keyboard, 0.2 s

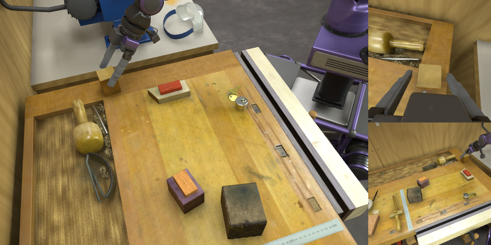R -250 586 667, -58 77 -27, -42 0 91, 76. Camera 649, -4 78 63, 100 5 0

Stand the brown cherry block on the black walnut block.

> a3 f13 s2
